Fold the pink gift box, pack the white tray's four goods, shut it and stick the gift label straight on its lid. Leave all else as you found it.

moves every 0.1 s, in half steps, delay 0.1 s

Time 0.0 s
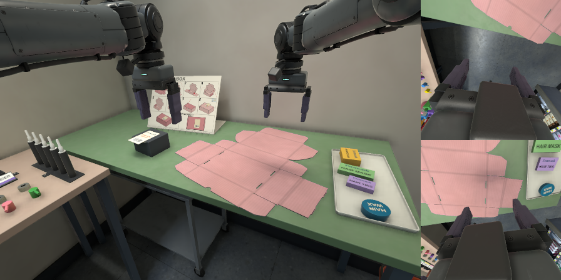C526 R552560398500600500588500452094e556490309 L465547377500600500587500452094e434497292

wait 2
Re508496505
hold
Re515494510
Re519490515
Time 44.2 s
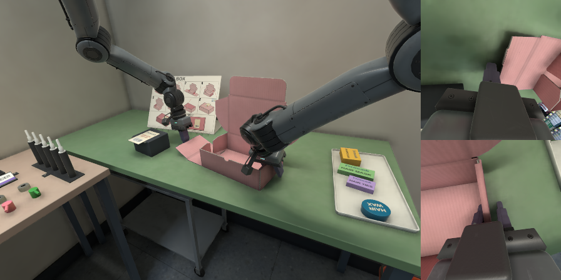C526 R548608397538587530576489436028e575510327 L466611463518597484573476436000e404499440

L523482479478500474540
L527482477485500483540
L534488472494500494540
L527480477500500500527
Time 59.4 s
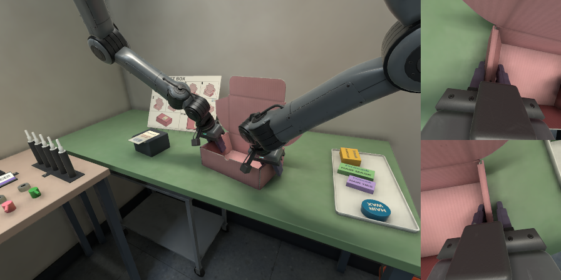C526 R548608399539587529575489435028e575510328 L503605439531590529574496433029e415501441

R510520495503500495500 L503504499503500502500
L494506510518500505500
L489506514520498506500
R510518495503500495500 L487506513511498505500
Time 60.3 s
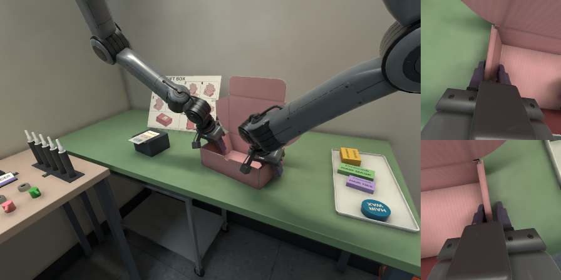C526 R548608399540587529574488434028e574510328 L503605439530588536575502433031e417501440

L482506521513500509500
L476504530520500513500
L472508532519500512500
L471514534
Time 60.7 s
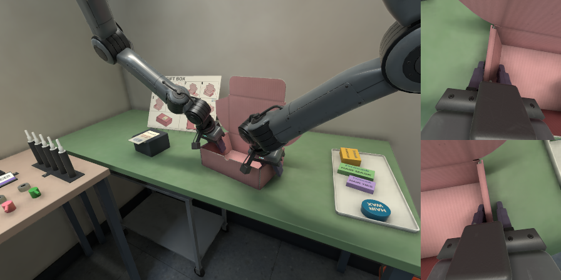C526 R548608399540587529574488434028e574511329 L502605439529587539574506433032e418501441

L471526534
L471538534508496510493e519508496
L472548532510496511504
L472550529
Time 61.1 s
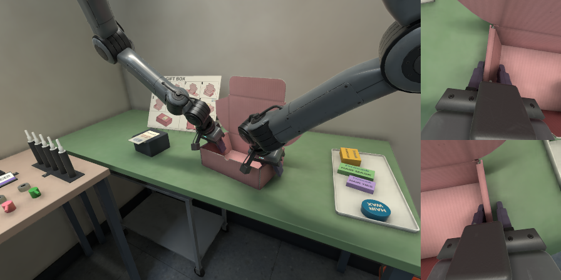C526 R548608398540587529574488434028e574511329 L502606439531587540573505432033e419501441

L476542523
L482530517
L480522516
L479518518
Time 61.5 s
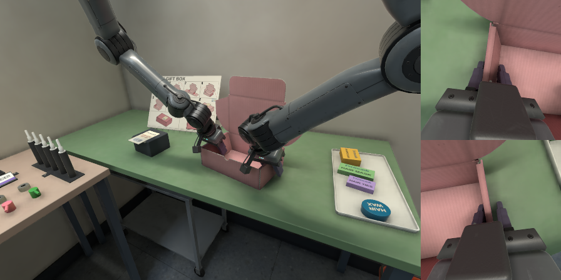C526 R548608398540587529574488434028e574511328 L503608440531586540574506433033e421502440

L478516519
hold
hold
L485506512
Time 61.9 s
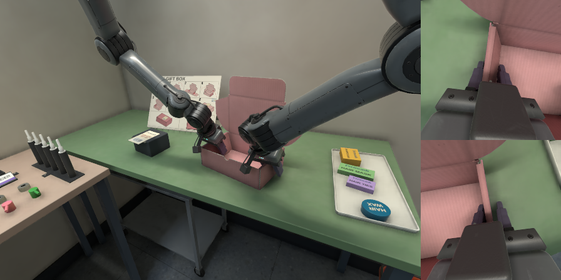C526 R548608399540587529574488434028e574511328 L503608440530586541574506433033e420502440

L490496508
L487490513
L479492518506498509500
L473496523
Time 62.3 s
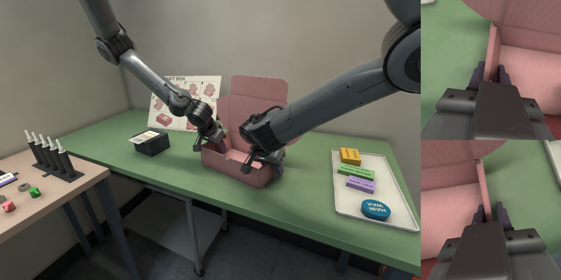C526 R549608398540587529574488434028e574511328 L503606440528586542574509433031e421502440

L472500525
L478502524
L480502523
hold
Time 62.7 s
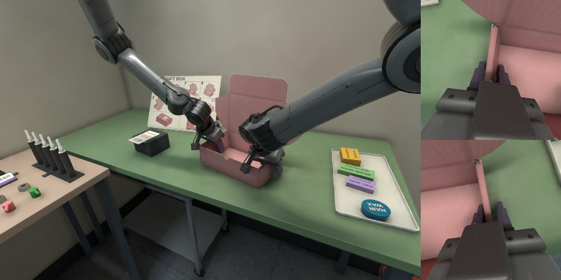C526 R548608399539587530575489434029e574511328 L501605441527587542574510433030e419501441

hold
hold
hold
hold
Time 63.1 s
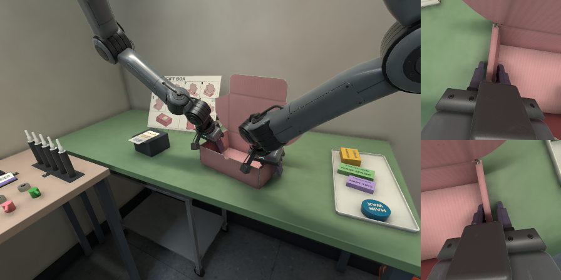C526 R548608399539587530574489434029e574511328 L501605441527587542574510433030e419501441

hold
L480502523
L475504527
L472504529
L469504533
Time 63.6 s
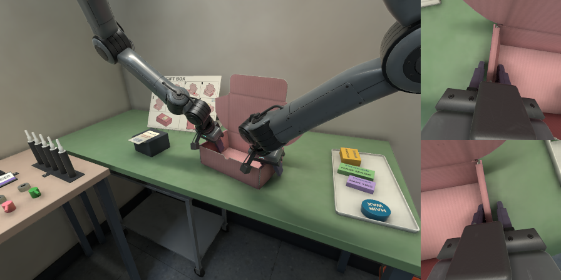C526 R548608399539587530574489434028e574511328 L501605441527587542574509433030e418501441

L473504530
hold
hold
hold
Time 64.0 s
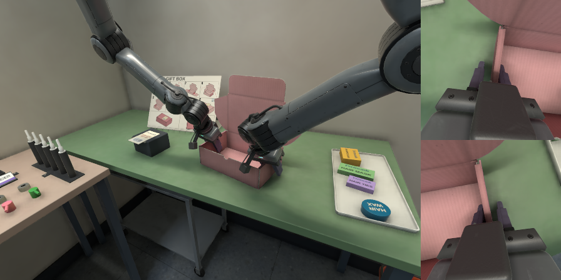C526 R548608399540587529574489434028e574511329 L499606443526587542574510433030e417501441

L485514519e509498504
L489526517
L491532513
L492538512
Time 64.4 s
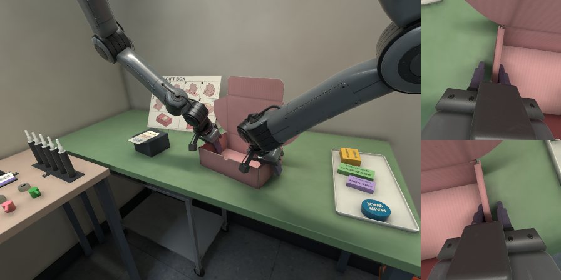C526 R548608399540587529574488434028e573511329 L499607443527587541573509433029e418501441

L492536512
hold
R502500497500500500500 L502500497501500498500
hold
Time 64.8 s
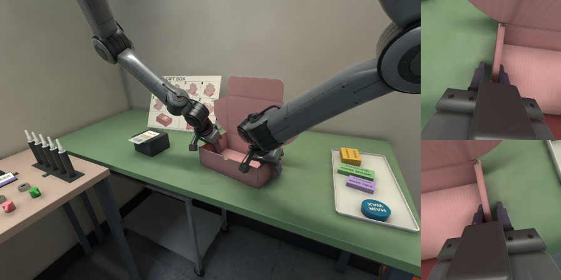C526 R548608399540587528574488433028e573511329 L499608442526588540573509432028e419501440

hold
hold
hold
R509510494503498495500 L496522509509498501500
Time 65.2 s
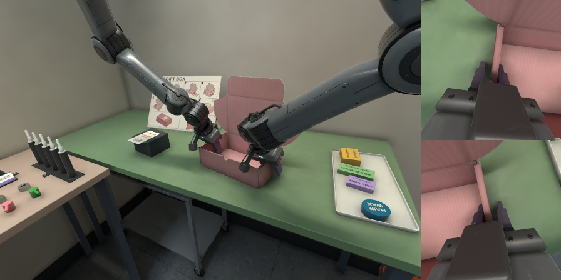C526 R548608399540587528573488433028e574511328 L499608442527588540573508432026e418501441

R514518490506496494500 L494536517513496501500
R513518487506496494500 L492538516
hold
hold
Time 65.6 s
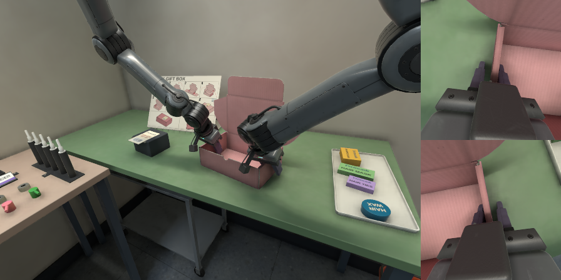C526 R548608400540586530574489434028e574510329 L499608442527587541573509432028e419502440

L492534516511496502500
hold
hold
L490512515512494500500
L485494516512492500500e503494507
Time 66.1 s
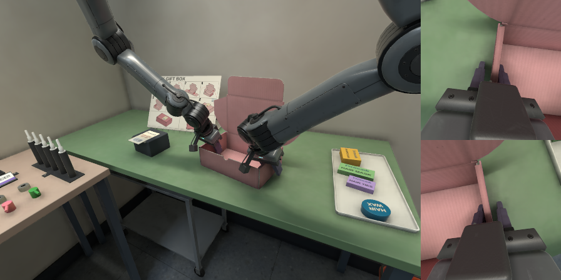C526 R548608400540587530574489434028e574511329 L499608442526587541573510432029e419502440

L479492522e498488511
R513518487503496495500 L474494529
R513518487 L474498529
L475500527508498503508
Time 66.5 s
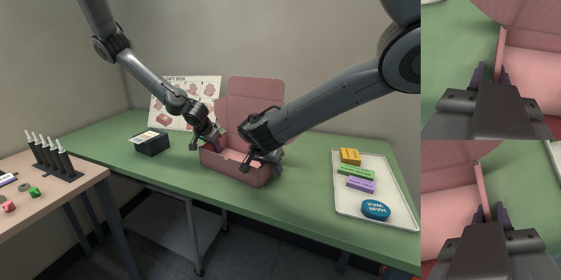C526 R548608399540587529574488434029e573511329 L498606443526587543575510435031e418501441

hold
L477502528506498502500
hold
hold
hold
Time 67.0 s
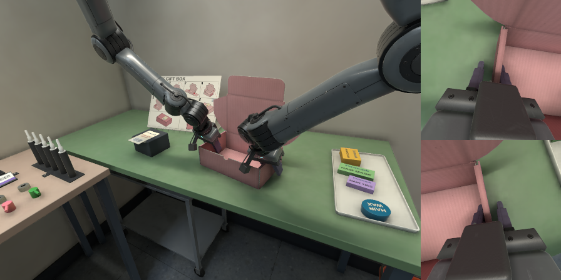C526 R548608399540587530574488434029e573511329 L497606443525586543575510435033e417501441

hold
L480516528
L481528526
L482532524
L483538522
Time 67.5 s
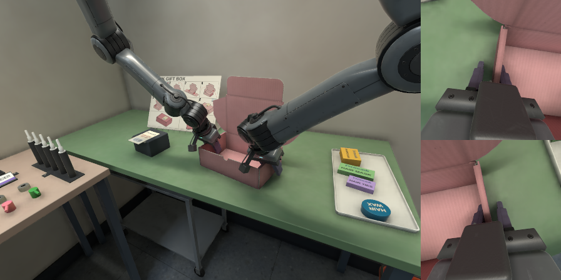C526 R548608400540587529574488434028e573510329 L498608443527586543575509435032e418501440

L483538522
hold
hold
R508514495503494495500 L495526511
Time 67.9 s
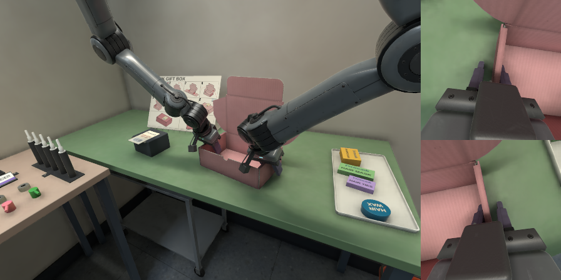C526 R548608400540587529574488434028e573510329 L498608443527587541575508434031e418501440

R502504504503492495540 L506514499511496505540
R500466507506492494540 L510488495511494502540e521502501
R500422507505496496540 L512458493510496499540e507490514
R500396504504498498537 L511436498507498500540e494480520
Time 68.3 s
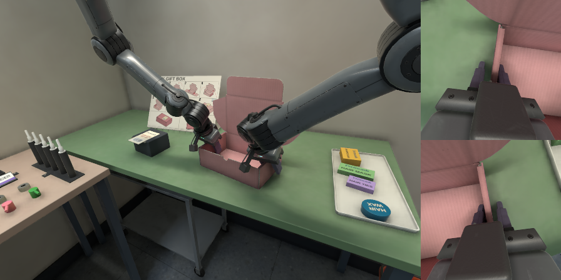C526 R548605400540586531576488436033e575510330 L498607442524587543575511435028e418502440

R504398500500498500500 L503428502504498500540
R529432481494494506500 L502432501503498499540
R555466462491490511500e550456397 L500438500500500500536
R569486452490486512500e545448379 L494450501498506499500
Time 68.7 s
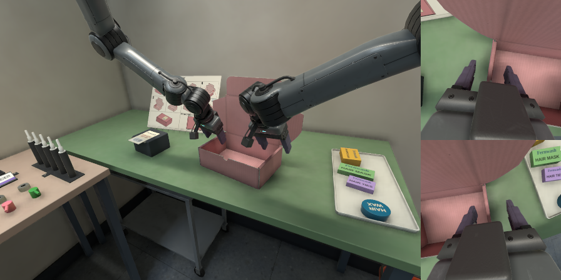C526 R550586399538587531578488438069e587502329 L500592441524586546576513436068e415498444

R571496456491486513500e529450388 L486462507496514500500
R571502456490486515500e517454404 L478472512494518498500
R580504454488484516500e514454426 L475482510489520498500
R588510466489484514500e516464460 L474488512489520498500
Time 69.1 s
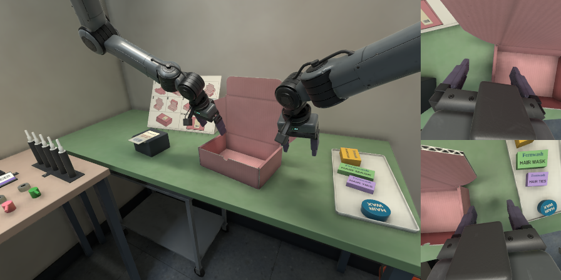C526 R565584389526592528584493447070e593492305 L497583442528587540570510429094e406492447

R588518507491490511500 L472490513489520498500
R582524543493494507500 L470492514489522498500
R578528564497496505500 L469492516489522498500
R578530564498496503500 L471492512489522498500
